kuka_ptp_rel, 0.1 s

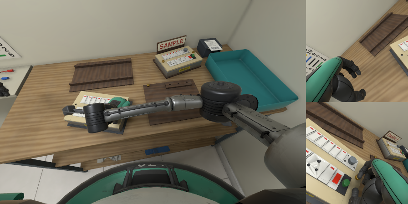R joints 62 0 -94 100 23 -104 107, 355 137 59, 1 2 -100, 98 -18 1, 14, tips 17 26 107, 17 67 108, 6 43 74, -10 40 66, -22 39 60. L joints 77 119 -84 116 97 -42 -5, 356 520 193, 1 -1 -100, -100 1 -1, 36, tips 15 -21 125, 24 -73 125, 7 -72 125, -10 -41 66, -22 -39 60. Torso joints 334. Base. Head -2 53. Camera 108 -2 529, 55 -2 -84, -3 -100 0

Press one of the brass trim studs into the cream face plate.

R: PTP_REL {A1 0.29, A2 -0.31, A3 0.52, A4 0.47, A5 0.34, A6 -0.89, A7 -0.10}
R: GRIP(16.0)
L: PTP_REL {A1 0.03, A2 0.17, A3 -0.06, A4 0.12, A5 0.06, A6 0.06, A7 -0.09}
L: GRIP(36.2)
